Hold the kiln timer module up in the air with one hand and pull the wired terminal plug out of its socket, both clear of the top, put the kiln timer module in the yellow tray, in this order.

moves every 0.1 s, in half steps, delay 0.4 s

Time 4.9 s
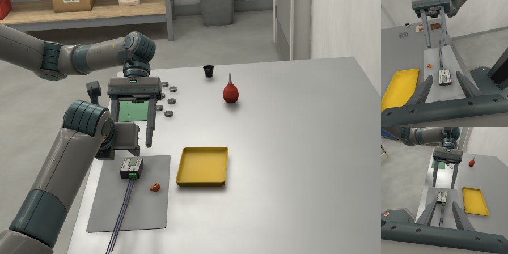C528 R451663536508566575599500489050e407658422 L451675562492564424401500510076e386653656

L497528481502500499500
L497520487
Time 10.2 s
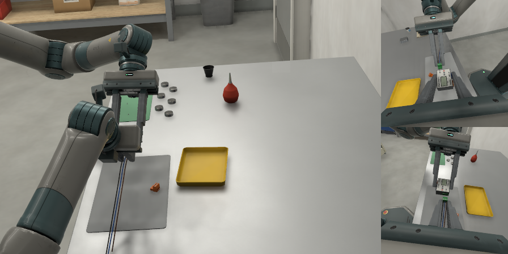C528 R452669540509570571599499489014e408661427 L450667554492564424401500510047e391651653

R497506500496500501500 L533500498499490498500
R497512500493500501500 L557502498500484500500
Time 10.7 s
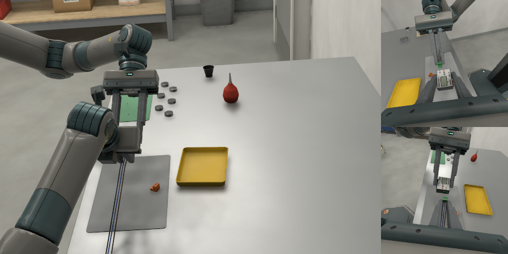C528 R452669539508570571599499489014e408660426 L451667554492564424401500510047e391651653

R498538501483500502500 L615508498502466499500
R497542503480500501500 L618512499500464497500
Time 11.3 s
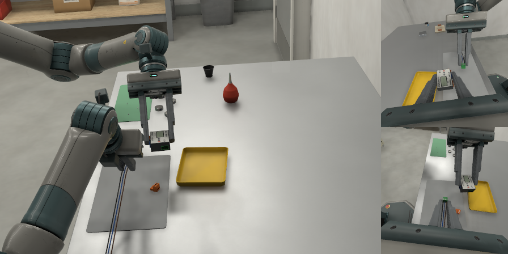C528 R452676539507577564599500489014e410660429 L472669554508564424401499489047e397650647

R497526500487500500500 L530562501
R497520500490500501500 L511556501
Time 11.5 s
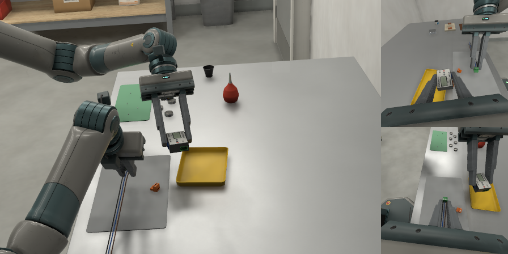C528 R452680540507581559599500489014e411660431 L482671553516564425402500479047e400650644

R497514500493500501500 L503538500
R498508501 L499524498
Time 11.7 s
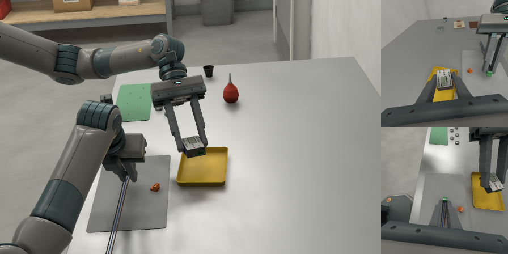C528 R452684540506584554599500489014e413660433 L491675553522564426404500472047e402650640

hold
R497500500 L497504500
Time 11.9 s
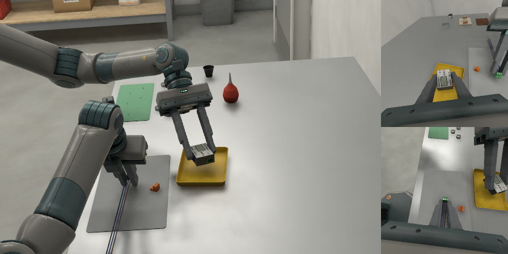C528 R452686540506586550599500489014e414660435 L494681553525564428405500468047e401652638

hold
hold
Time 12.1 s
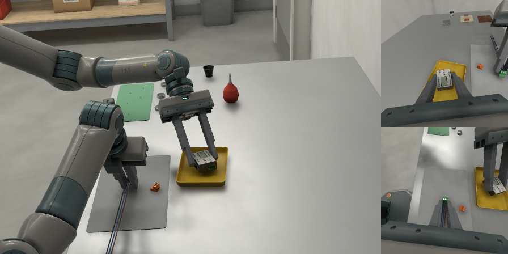C528 R452688540506588548599500489014e414660436 L495685553525564428406500467047e401654637

R497500500499500498518 L497500500500500500517
hold
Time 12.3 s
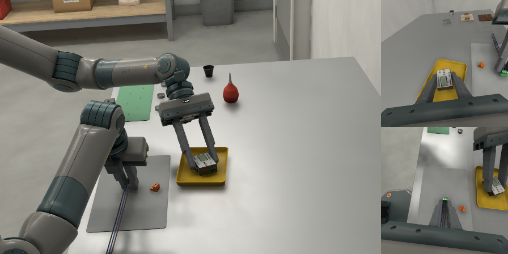C528 R452689540505588547599500489014e414660436 L495687553525564428406500467047e401654637

hold
hold
R497494500 L497492503
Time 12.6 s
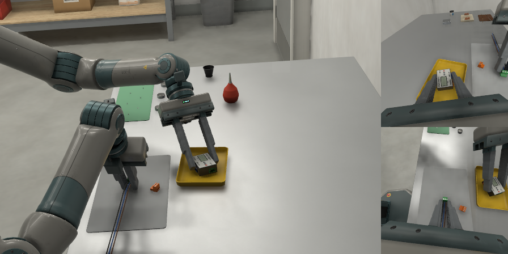C528 R452689540505588547599500489014e414660436 L495687553525564428406500467047e401654637

R497482497 L495480504
R498464491501500502500 L492464509
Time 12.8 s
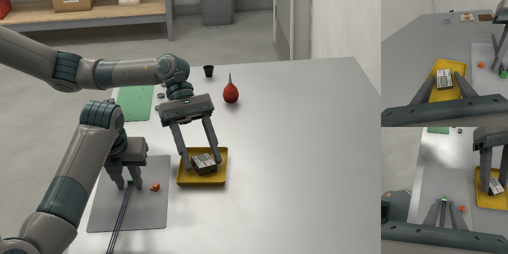C528 R452688540506588547599499488032e414660436 L495687553525564428406500467064e400654637

R498446486506500500500 L488448513
R499430477511500498500 L479434518497500500500
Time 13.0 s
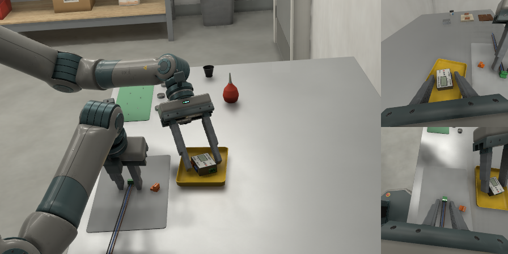C528 R452688540506588547599499488031e414660436 L495687553525564428406500467064e400654637

R502416469521500497500 L469422522496500498500
R504412465527500498500e480486446 L457418527493500498500e480492541
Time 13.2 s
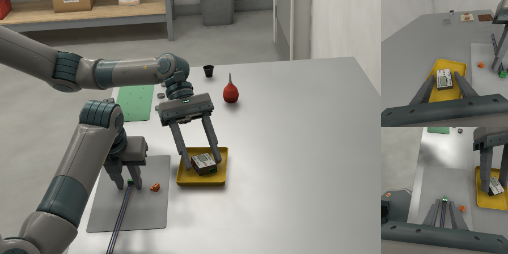C528 R452688540506588547599499489032e415660436 L495686554525564428406500467064e400654637

R505420464531500497500 L447420527493500498500
R505432469529500496500 L446432526493502498500
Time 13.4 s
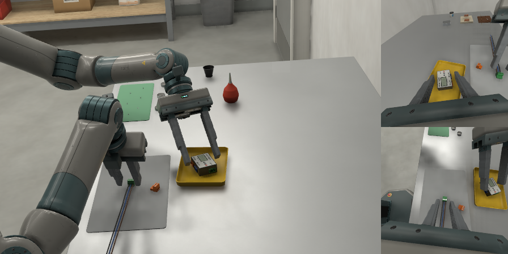C528 R451684539506588548599500488032e416658435 L494682555526564428406500467064e400653639

R505446475526500496500 L453444522493502498500
R504458480521500497500 L463458516
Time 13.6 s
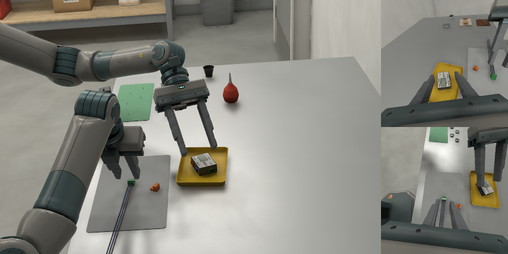C528 R452677536507585552599499488032e415656432 L492676556526564427406500467064e400651642

R504472486516500500500 L475470511494500500500
R501482492 L482480507
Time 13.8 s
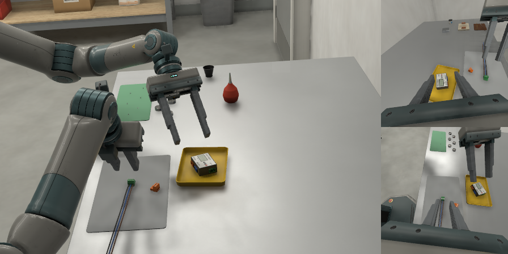C528 R452670533507580559599500488032e413655426 L488669559527562426406500466064e397651646

R500490497504500499500
L496494501
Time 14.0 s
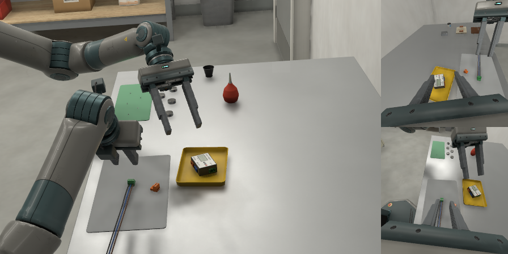C528 R453665531508575566599499488032e410655422 L484664561527561425406500467064e395650650

hold
hold
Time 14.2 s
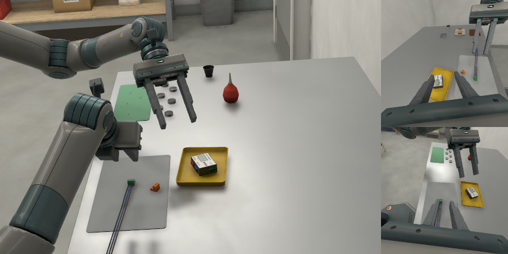C528 R453662529508571570599500488032e408655419 L481661562527559424406500467064e393650652

hold
hold
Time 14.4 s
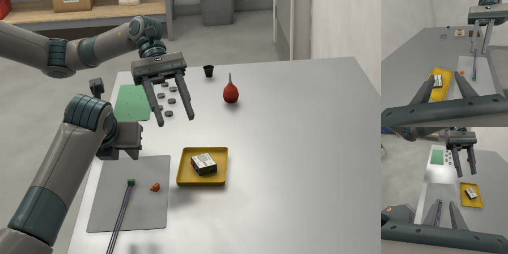C528 R454661529508570571599500488032e407655419 L480660562527559424406500466064e392650653

hold
hold
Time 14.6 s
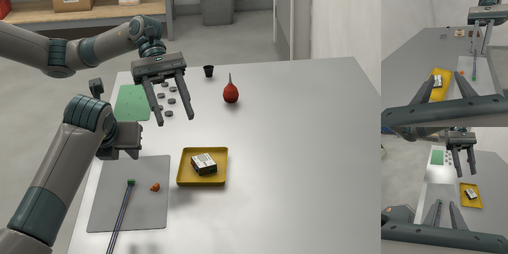C528 R454661529509570571599500488032e407655418 L480660563527559424406500467064e392650653

hold
hold
